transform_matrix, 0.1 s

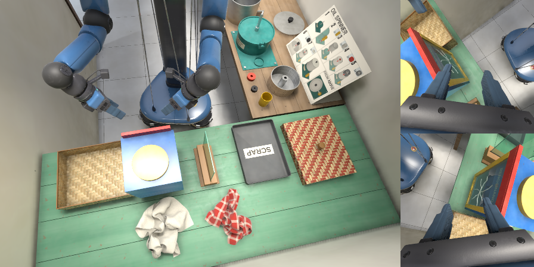R 560 -138 1067, 4 50 -87, 70 61 38, 56. L 538 58 1078, 0 -56 -83, -82 48 -32, 56. Base. Camera 923 143 1805, -36 4 -93, -2 100 5
right matrix: -0.714 0.699 0.040 0.560 0.621 0.606 0.497 -0.138 0.323 0.380 -0.867 1.067; gripper: 0.056
left matrix: -0.578 -0.816 0.004 0.538 -0.679 0.479 -0.556 0.058 0.452 -0.324 -0.831 1.078; gripper: 0.056
base: 0.000 0.000 0.000

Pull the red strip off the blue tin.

right matrix: -0.625 0.780 0.009 0.576 0.657 0.520 0.546 -0.122 0.421 0.347 -0.838 1.080
left matrix: -0.455 -0.890 0.013 0.547 -0.707 0.353 -0.613 0.055 0.541 -0.288 -0.790 1.088
